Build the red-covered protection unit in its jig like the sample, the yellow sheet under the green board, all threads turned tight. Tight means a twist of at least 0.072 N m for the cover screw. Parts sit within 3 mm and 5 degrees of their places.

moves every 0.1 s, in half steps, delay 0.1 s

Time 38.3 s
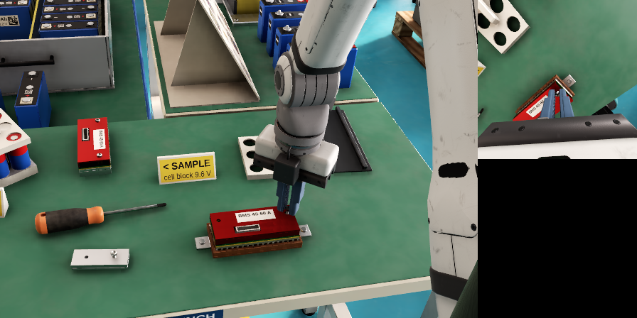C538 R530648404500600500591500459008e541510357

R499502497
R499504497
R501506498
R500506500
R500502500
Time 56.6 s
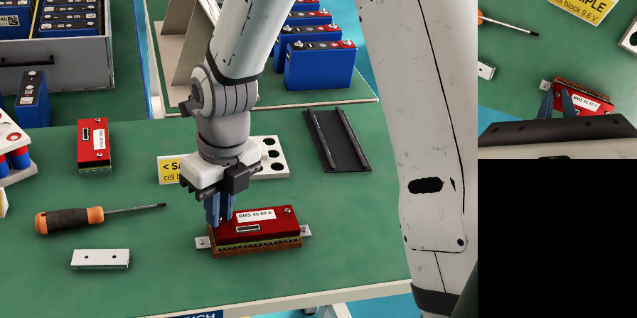C538 R503649398500600500573500569015e526512354

R500498500501382498500
R500498500501378498500
R500498500500376500500
R500498500500376500500
R500498500500376500500
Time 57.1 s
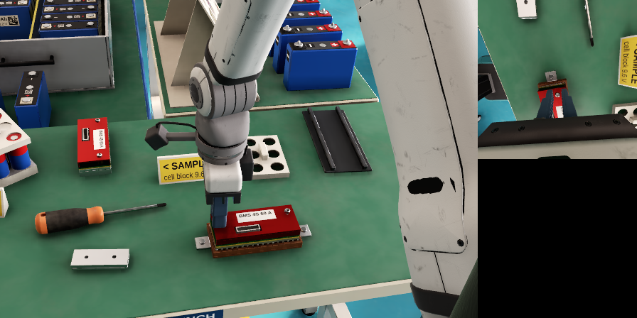C538 R503649398500600500475500597015e526512354

R500500500501376498500
R500500500501376498500
R500500500500376500500
R500500500500376500500
R500500500501376498500
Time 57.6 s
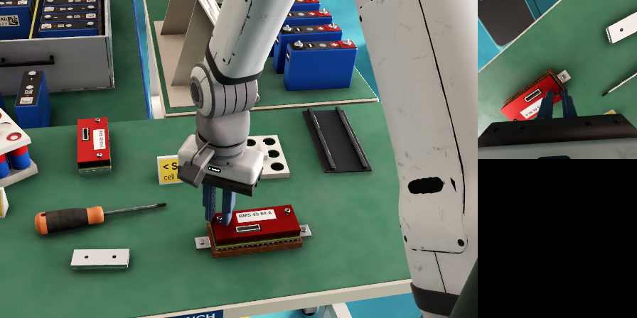C538 R503649398500600500402500519015e526512354

R501500498501376498500
R501498498501376498500
R500498500500376500500
R500500500500376500500
R500500500501376498500
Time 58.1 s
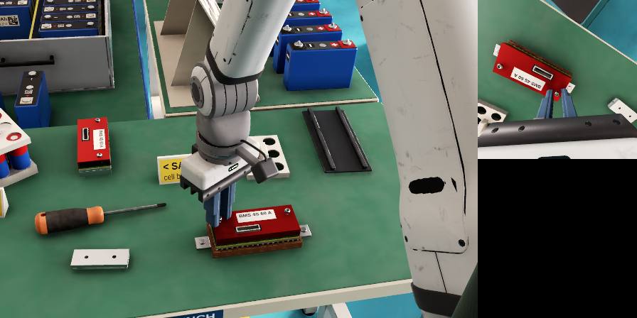C538 R503649398499600500440500420015e527512354

R500500500501376498500
R500500500501376498500
R500500500501376498500
R500500500501376498500
R500500500500376500500
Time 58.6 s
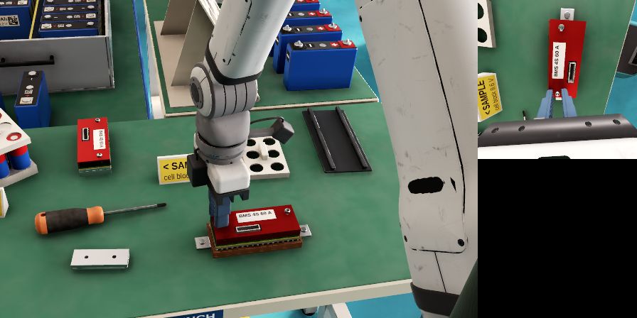C538 R503649398500600500547500411015e526512354

R500500500500376500500
R500498500500384500500
R500498500501424498500
hold
R500500500500496500500
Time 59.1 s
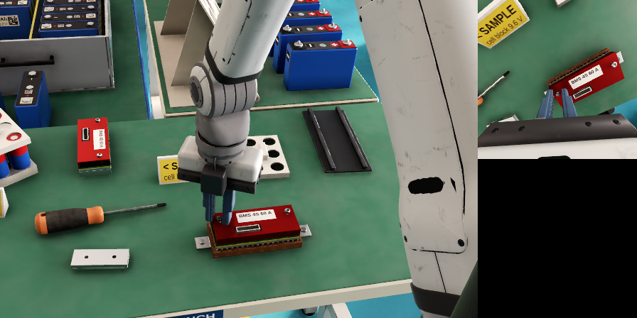C538 R503649398500600500598500481015e526512354

hold
hold
R500500500500500500485
hold
hold
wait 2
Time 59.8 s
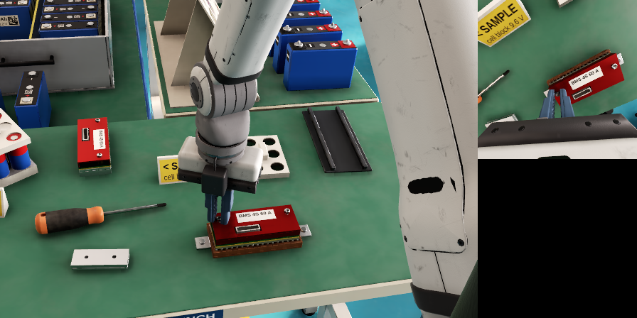C538 R503649398500600500598500481008e526512354

hold
R498500499500508500500
R498500499500550500500
R498500499499596502500
R498500499499620502500
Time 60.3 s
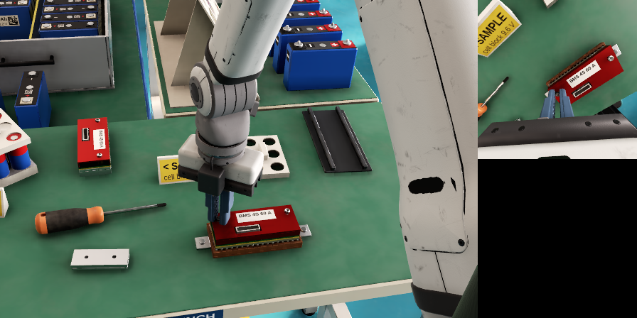C538 R503649398500600500591500459008e526512354

R498500499500624500500
R498500499500624500500
R498500499499626502500
R498500499501626503500
R498500499501626503500
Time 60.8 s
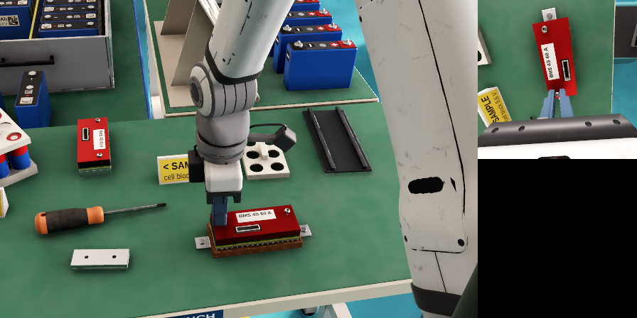C538 R503649398500600500503500400008e526512354

R498500499499624502500
R498500499499624502500
R498500499499624502500
R498500499499626502500
R498500499499626502500
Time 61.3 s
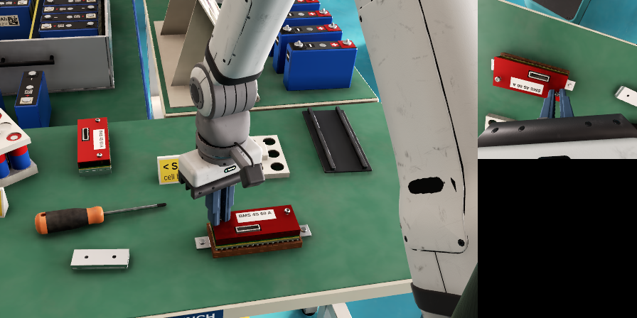C538 R503649398500600500411500454008e526512354

R498500499499624502500
R498500499499624502500
R498500499499624502500
R498500499501624503500
R498500499501624503500
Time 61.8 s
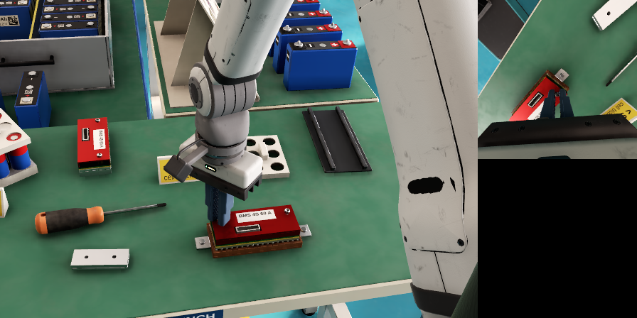C538 R503649398501600500420501561008e526512354

R498500499501624503500
R498500499499624502500
R498500499499624502500
R498500499499624502500
R498500499499624502500
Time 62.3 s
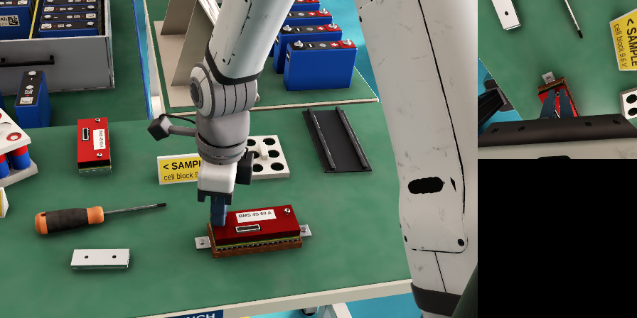C538 R503649398500600500520500598008e526512354

R498500499500616500500
R498500499500574500500
R498500499500528500500
hold
hold
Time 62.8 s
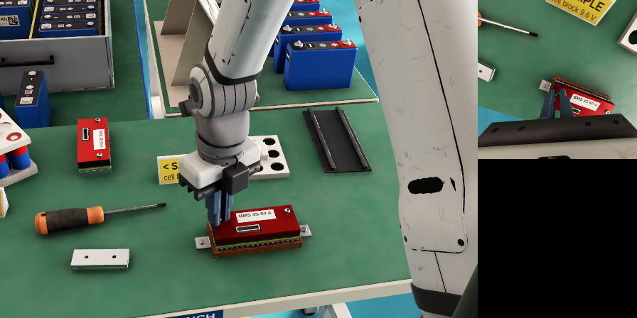C538 R503649398501600500577500564008e526512354

R498500499499500502510
R498500499499500502507
hold
hold
R502500501500492500500
R500500500501450498500
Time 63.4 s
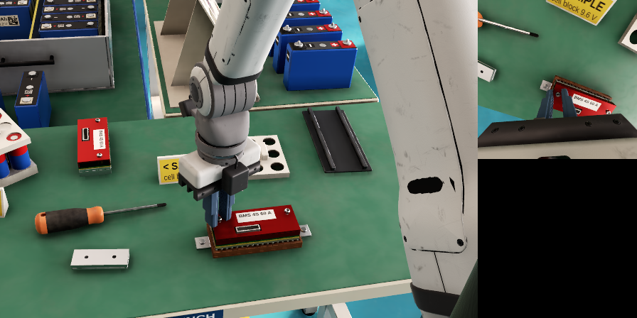C538 R503649398500600500577500564015e526512354

R500498500501404498500
R501498498500380500500
R501500498500376500500
R500500500500376500500
R500500500500376500500
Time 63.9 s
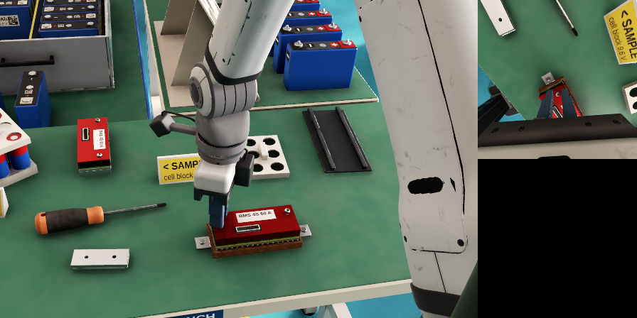C538 R503649398500600500508500600015e526512354

R500500500500376500500
R500500500500376500500
R500500500501376498500
R500500500501376498500
R500498500500376500500
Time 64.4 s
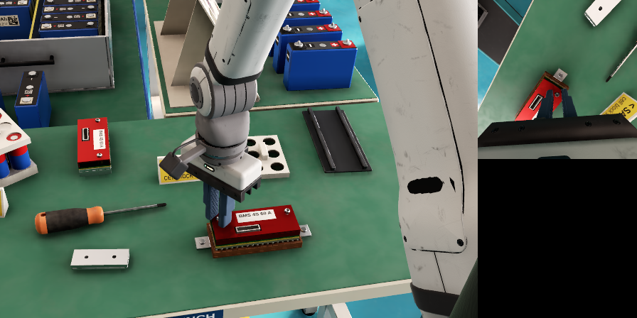C538 R503649398500600500413500550015e526512354

R500498500500376500500
R500500500500376500500
R500500500501376498500
R500500500501376498500
R500500500500376500500
